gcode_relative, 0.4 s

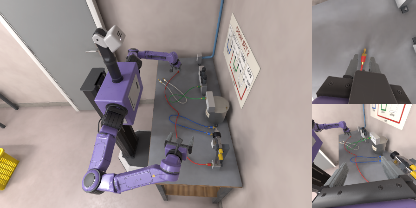R 436 -286 330, 16 89 -42, 99 -16 5, 94. L 356 569 46, 19 36 -91, 88 -48 0, 34. Base. Camera 460 -667 1080, -19 60 -77, 98 15 -12

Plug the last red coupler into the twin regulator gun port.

T2 G91 G1 X0.3 Y0.3 Z-15.8
